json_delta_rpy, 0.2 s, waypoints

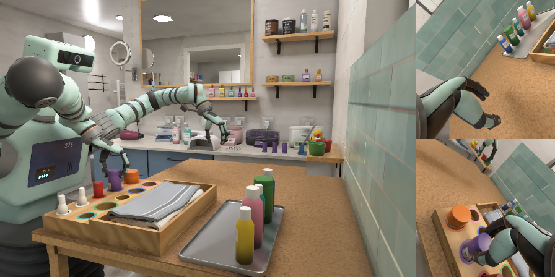R 323 31 90, 1 1 -100, 94 34 2, 31, tips 12 16 104, 18 60 105, 3 60 105. L 534 349 154, 0 1 -100, -98 18 0, 42, tips 13 -12 105, 18 -66 106, 4 -67 105. Base. Camera 859 -653 307, -33 93 -14, 94 33 0

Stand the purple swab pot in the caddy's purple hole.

{"right": {"position": {"x": 0.7, "y": -0.3, "z": -6.4}, "grip": 0.21, "thumb": {"thumb_x": 1.2, "thumb_y": 16.9, "thumb_z": -3.9}, "index": {"index_x": 0.0, "index_y": -10.7, "index_z": -2.8}, "middle": {"middle_x": 0.3, "middle_y": -4.4, "middle_z": -0.7}}, "left": {"position": {"x": 0.4, "y": 0.3, "z": 0.5}, "thumb": {"thumb_x": -0.1, "thumb_y": 0.5, "thumb_z": 0.0}, "index": {"index_x": -0.1, "index_y": 0.6, "index_z": 0.0}, "middle": {"middle_x": -0.9, "middle_y": 0.8, "middle_z": -0.1}}, "base": {"forward": -0.3, "left": -0.4, "turn_left": 0.0}}
